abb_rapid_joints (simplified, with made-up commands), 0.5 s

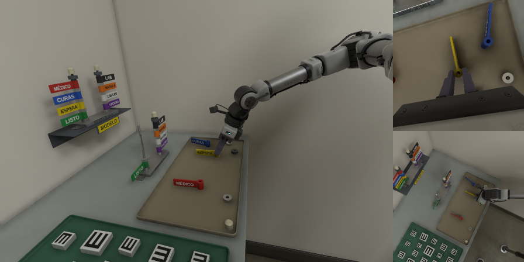R joints 64 95 -110 121 -107 47 28, 716 9 32, 34 25 -91, 58 -82 -1, 19. Torso joints 659. Camera 256 467 381, 73 -57 -38, -63 -78 -5
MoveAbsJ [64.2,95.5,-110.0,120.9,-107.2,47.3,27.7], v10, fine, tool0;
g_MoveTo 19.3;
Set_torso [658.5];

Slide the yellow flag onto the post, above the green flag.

MoveAbsJ [65.0,98.1,-106.8,122.1,-103.0,48.6,26.6], v30, fine, tool0;
g_MoveTo 0.3;
